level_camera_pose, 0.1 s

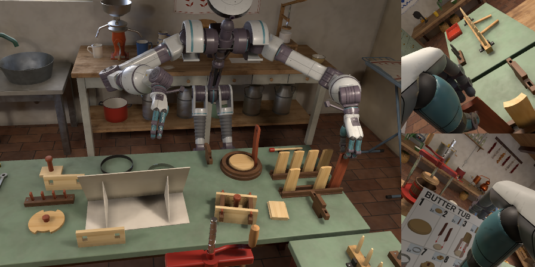R -134 808 1272, -6 91 -40, 1 -40 -92, 119, tips 21 -14 152, 30 130 154, 6 130 155. L 692 886 1299, 0 100 -3, -17 3 98, 29, tips 22 -34 153, 33 -83 154, 9 -83 154. Base. Camera 1121, 3 54 84, 100 -5 0
R467702568494591460501460408119t500500500i500500500m500500500 L673722575500600497483503598029t500500500i500500500m500500500 B500500500

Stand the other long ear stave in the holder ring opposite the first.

L673728575500600496483504598025t500495499i500503500m500503499
